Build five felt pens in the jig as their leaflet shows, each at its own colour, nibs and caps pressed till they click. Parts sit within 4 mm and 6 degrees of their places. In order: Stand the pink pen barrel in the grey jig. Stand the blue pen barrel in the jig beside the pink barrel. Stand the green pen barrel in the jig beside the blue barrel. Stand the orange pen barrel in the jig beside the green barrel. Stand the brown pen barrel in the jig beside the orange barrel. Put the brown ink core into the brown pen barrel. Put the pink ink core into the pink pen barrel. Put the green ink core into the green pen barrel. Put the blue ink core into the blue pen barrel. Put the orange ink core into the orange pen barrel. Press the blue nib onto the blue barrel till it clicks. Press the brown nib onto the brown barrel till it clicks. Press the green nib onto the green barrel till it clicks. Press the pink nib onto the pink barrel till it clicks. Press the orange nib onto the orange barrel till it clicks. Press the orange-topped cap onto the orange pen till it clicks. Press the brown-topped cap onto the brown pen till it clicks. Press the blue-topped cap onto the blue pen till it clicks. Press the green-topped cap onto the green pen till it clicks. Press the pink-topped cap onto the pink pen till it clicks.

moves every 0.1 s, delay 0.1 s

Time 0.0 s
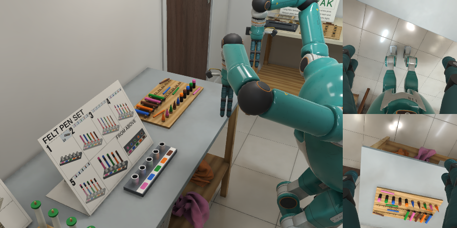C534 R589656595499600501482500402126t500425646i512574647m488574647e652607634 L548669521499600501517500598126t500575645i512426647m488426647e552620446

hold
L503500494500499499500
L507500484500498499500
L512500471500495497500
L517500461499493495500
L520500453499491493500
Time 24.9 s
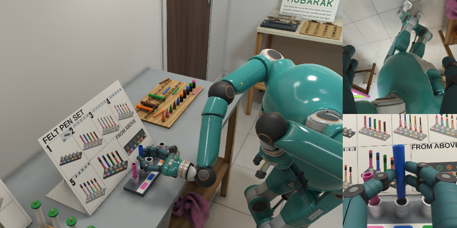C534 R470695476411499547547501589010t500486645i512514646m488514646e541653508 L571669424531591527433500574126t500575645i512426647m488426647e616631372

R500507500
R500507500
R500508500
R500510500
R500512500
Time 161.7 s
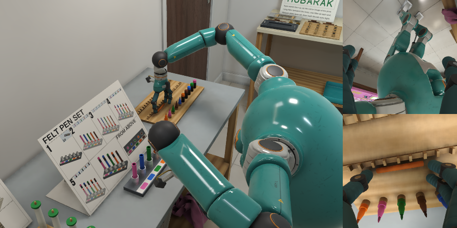C534 R486714587500600500556500583083t500449646i512549646m488549647e556633601 L513669409538591514466500594126t500575645i512426647m488426647e536631344

R500503500
hold
Rt500507500i500494500m500495500
hold
Rm500494500
Rt500504500i500494500m500494500
hold
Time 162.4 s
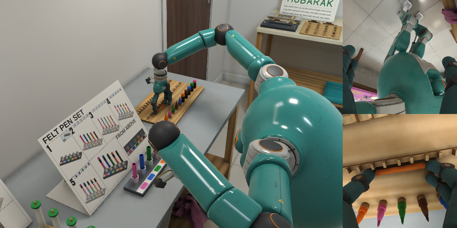C534 R486715587500600501556499583077t500453645i512547646m488547646e555633600 L513669409538591514466500594126t500575645i512426647m488426647e536631344

Rt500498500i500499500m500499500
Rt500502500i500496500m500496500
Rt500505500i500494500m500494500
hold
Rt500506500
Rt500506500i500494501m500494501
hold
Ri500493500m500494500
Rt500505500
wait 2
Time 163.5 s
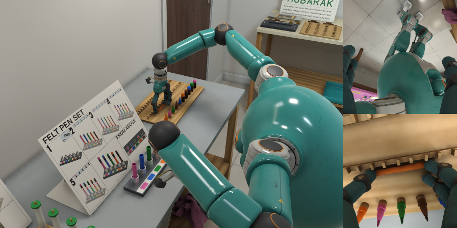C534 R486715587500600501556499583070t500455645i512544646m488541646e555633600 L513669409538591514466500594126t500575645i512426647m488426647e536631344

hold
R501499500
R500494500m500499500
R498486499500498500500m500499500
R496481499500495500500t500503500i500494500
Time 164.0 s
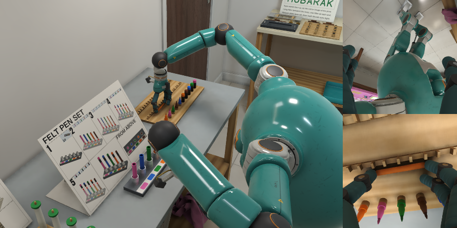C534 R486713587500600501556499583068t500456646i512544646m488539646e556633600 L513669409538591514466500594126t500575645i512426647m488426647e536631344

R493484499500487500500e497493496
R490490499500479500500t500502500i500495500m500501500
R490495498499475500500
R490498498499474500500t500502500
R491500499500474500500t500503500i500494500
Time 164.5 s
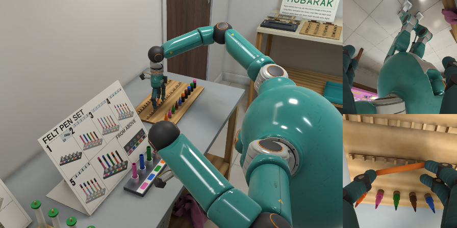C534 R482707587500600500525500597069t500455646i512544646m488539646e554631599 L513669409538591514466500594126t500575645i512426647m488426647e536631344

R492500499500474501500t500504500m500499500
R492500498500474501500t500505500i500493500
R492501498500475500500e494501496
R492502499500475500500e491501495
R492501499500474500500t500504500i500494500
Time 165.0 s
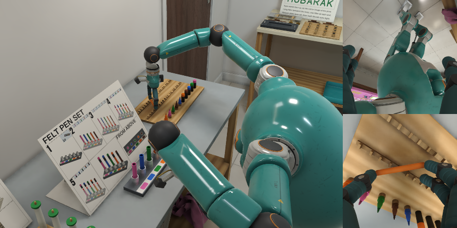C534 R477707586500600500477500597068t500456646i512544646m488538646e550633597 L513669409538591514466500594126t500575645i512426647m488426647e536631344

R492501499500474500500t500503500
R492502498500474500500i500495500m500501500
R490502498499474501500
R490504499499475500500
R492507499500478500500i500494500
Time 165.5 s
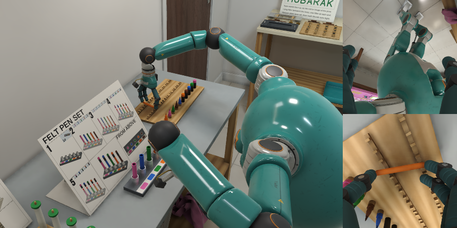C534 R472708585500600499433500574069t500455646i512544646m488539646e546635595 L513669409538591514466500594126t500575645i512426647m488426647e536631344

R493509498500482500500t500504500m500499501
R496510499500490500500i500493500
R498508500m500499500
R500506500
R500505500i500494500
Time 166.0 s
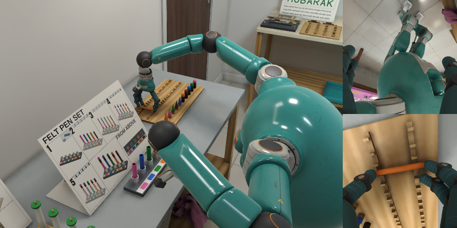C534 R470712585500600499419501558069t500455646i512544647m488538647e542639594 L513669409538591514466500594126t500575645i512426647m488426647e536631344

hold
R500502500
Rm500498500
R501501500500499500500t500505500
Ri500493500
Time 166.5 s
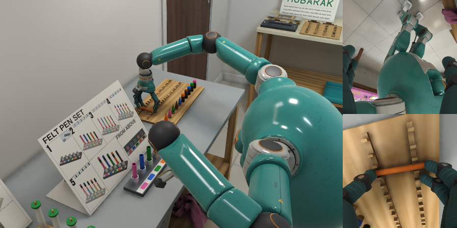C534 R470713585500600500419500558069t500455646i512544647m488539646e542639594 L513669409538591514466500594126t500575645i512426647m488426647e536631344

R500500500500500500500
Rt500503500i500495500m500499500
R500501500t500501500i500499500
Rt500499500i500501500m500501500
Rt500497500i500503500m500502500
Rt500496500i500503500m500504500
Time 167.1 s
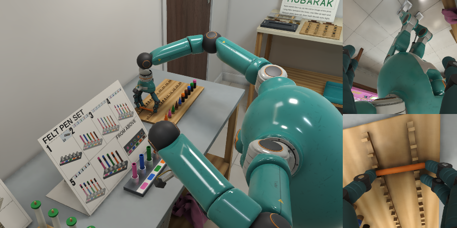C534 R470713585500600500419500558070t500455646i512545647m488540646e542639594 L513669409538591514466500594126t500575645i512426647m488426647e536631344

Rt500495500i500504500m500505500
Rt500496500i500504500m500509500
hold
hold
hold
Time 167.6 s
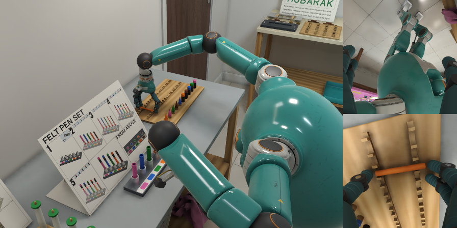C534 R470713585500600500419500558082t500449646i512549647m488548647e542640594 L513669409538591514466500594126t500575645i512426647m488426647e536631344

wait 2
R500498500
R500489500500501500500e500493499
R500482500500504500500e502489498
R500484500500513500500
R500492499500523499500t500506500i500496500m500495500
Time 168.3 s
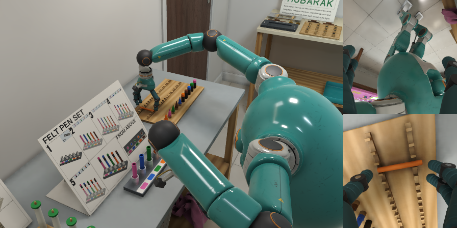C534 R470709585500600500420500560083t500449646i512550647m488549646e543637593 L513669409538591514466500594126t500575645i512426647m488426647e536630344

R499493500500527500500t500513500i500488500m500488500
R500497500500527500500m500488500
R500496500500528500500i500488500m500488500
R500496499501528500500t500506500i500488500m500488500
R500496499501527500500t500511500i500488500m500488500e498493497
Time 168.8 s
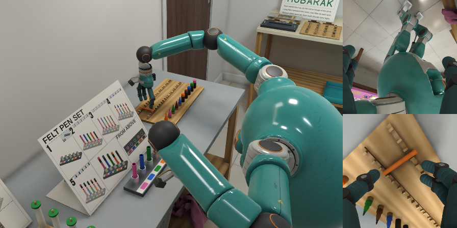C534 R470706585500600499457500590060t500461646i512538647m488538646e543635593 L513669409538591514466500594126t500575645i512426647m488426647e536631344

R499497499500527500500t500512500i500488500m500488500
R499496499500528500500t500513500i500488500m500488500
R499497499500528499500t500510499i500492500m500493500
R499497499500528499500t500505498i500497499m500497499
R499499498500527500500t500504500i500497500m500497500
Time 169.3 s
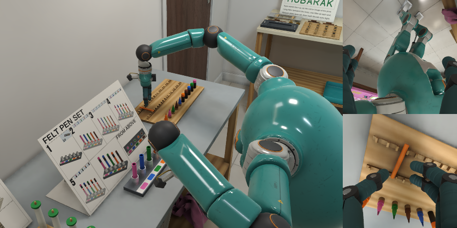C534 R469704584500600500509500600028t500476646i512522647m488521647e542632592 L513669409538591514466500594126t500575645i512426647m488426647e536631344

R499503498500524500500t500502500i500498500m500498500
R499507499500520500500t500505499i500496499m500496499
R500506500500511500500t500501500i500499500m500500501
Rt500503499i500497499m500498499
Rt500500501i500499501m500499501
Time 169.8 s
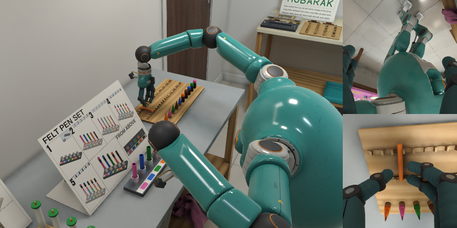C534 R469705583500600500546500589019t500482645i512518646m488518646e542633591 L513669409538591514466500594126t500575645i512426647m488426647e536631344

R500500500500500500500t500501500i500499500m500498500
R500501500t500499501i500501501m500501501
R502510499i500499500m500499500
R503518499
R502521500i500499500m500499500e499504500
R501518499t500504500i500496500m500496500
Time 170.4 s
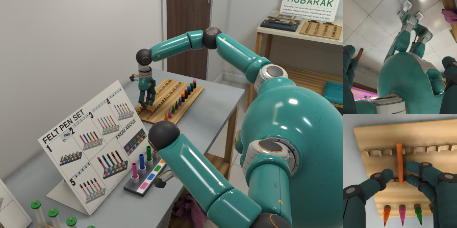C534 R470709583500600500546500589019t500481646i512517647m488517647e542634592 L513669409538591514466500594126t500575645i512426647m488426647e536631344

R501511499t500505500i500495500m500495500
R501505500t500505500i500495500m500495500
R500502501t500505500i500495500m500495500
Rt500506500i500494500m500495500
Rm500495500
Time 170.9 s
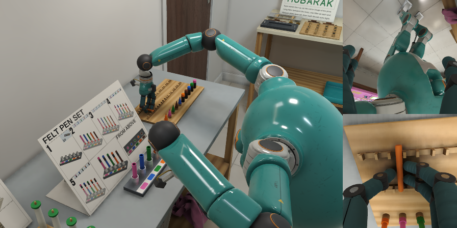C534 R470714583500600500546500589010t500485646i512513647m488512647e541635592 L513669409538591514466500594126t500575645i512426647m488426647e536631344

Rt500502500i500494500m500494500
Rt500505498i500497499m500497499
Rt500510496i500494497m500494497
Rt500516493i500491495m500491495
hold
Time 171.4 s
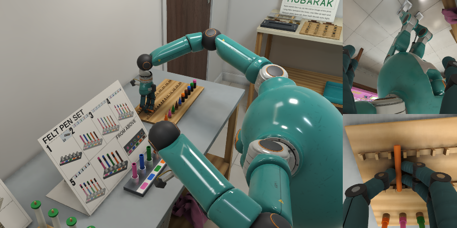C534 R470714583500600499546501589005t500486646i512509647m488509647e541635592 L513669409538591514466500594126t500575645i512426647m488426647e536631344

Rt500516493i500491496m500491496
R501499502
R501493501
R500483499501500500500m500490496
R500475493501500501500
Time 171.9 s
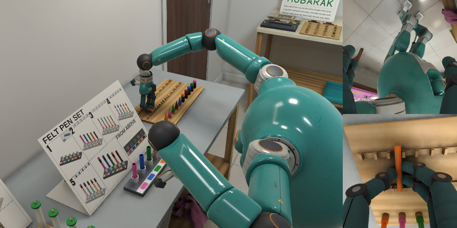C534 R470713583500600500546500589004t500488646i512509646m488509647e541635592 L513669409538591514466500594126t500575645i512426647m488426647e536631344

R503471479504503507500
R507471466508505513500
R510475456511507517500
R511481450513508520500
R510487449514509521500
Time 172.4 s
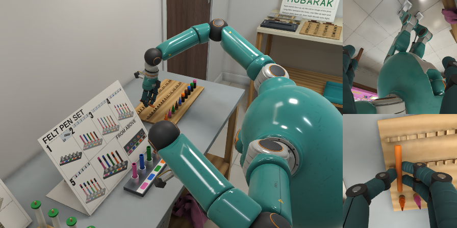C534 R472699570483598512552499585004t500488646i512509646m488509647e548624592 L513669409538591514466500594126t500575645i512426647m488426647e536631344

R510490452514509521500e483479474
R509492456516509521500e473480463
R508491457517509521500
R507491457517509520500
R506491457518509520500
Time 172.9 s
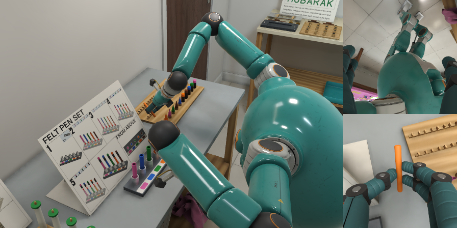C534 R476692545452576544566498575004t500488646i512509646m488509647e536613576 L513669409538591514466501594126t500575645i512426647m488426647e536631344

R506492457519509519500
R506492456520509518500e472505409
R507491454520509517500e485505401
R507491453520508516500e499507399
R507492453518507514500e512508405
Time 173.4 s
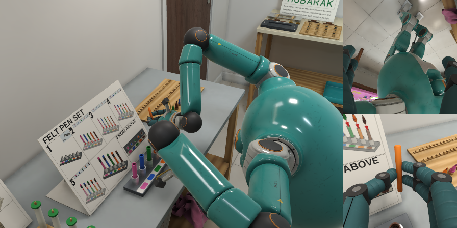C534 R478686521442535574578498562004t500488646i512509646m488509647e519614531 L513669409538591513466501594126t500575645i512426647m488426647e536631344

R507493455516506512500e521511415
R506499464511504508500e518515440
R504504475507502504500e509517467
R501504488e503511486
R500502497
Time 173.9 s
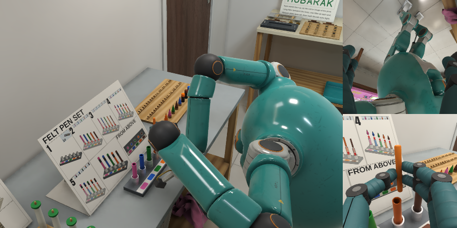C534 R482683499447504584584498554004t500488646i512509646m488509647e526621493 L513669409538591514466500594126t500575645i512426647m488426647e536631344

hold
hold
R499502498499500501500
R499505497
R500507498
